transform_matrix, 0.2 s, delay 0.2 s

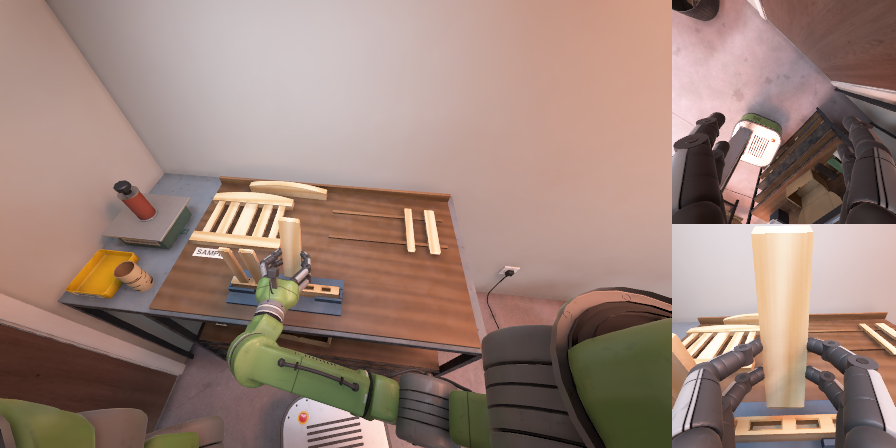R 450 54 187, 93 -26 -27, -27 -96 0, 43, tips 19 -29 146, 18 30 146, -18 30 146, -18 -29 146. L 25 646 160, 0 0 -100, 92 39 -1, 126, tips 18 74 147, 18 -74 147, -18 -74 147, -18 74 147. Base. Camera 105 -9 744, 62 -10 -78, -15 -99 0
right matrix: 0.259 -0.273 0.926 0.450 -0.073 -0.962 -0.263 0.054 0.963 0.001 -0.269 0.187; gripper: 0.043; thumb: 0.019 -0.029 0.146; index: 0.018 0.030 0.146; middle: -0.018 0.030 0.146; ring: -0.018 -0.029 0.146
left matrix: -0.387 0.922 -0.004 0.025 0.922 0.387 -0.003 0.646 -0.001 -0.005 -1.000 0.160; gripper: 0.126; thumb: 0.018 0.074 0.147; index: 0.018 -0.074 0.147; middle: -0.018 -0.074 0.147; ring: -0.018 0.074 0.147
base: 0.000 0.000 0.000

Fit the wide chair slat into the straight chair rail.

right matrix: 0.029 -0.268 0.963 0.431 -0.005 -0.963 -0.268 0.091 1.000 0.003 -0.029 0.162; gripper: 0.028; thumb: 0.019 0.005 0.131; index: 0.018 -0.016 0.123; middle: -0.018 -0.016 0.123; ring: -0.018 0.016 0.123
left matrix: -0.387 0.922 -0.005 0.025 0.922 0.387 -0.004 0.646 -0.001 -0.006 -1.000 0.160
